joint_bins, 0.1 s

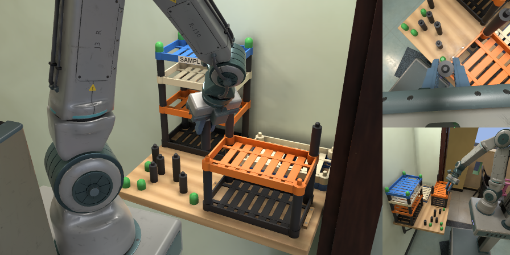R joints 42 7 9 137 47 39 -114, 382 -95 1002, 36 35 -86, 70 -72 0, 22. Torso joints 523. Base. Camera -438 -396 1473, 81 33 -47, 37 -93 -3

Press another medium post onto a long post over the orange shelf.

128 128 128 128 128 128 127 0 128 128 128 128
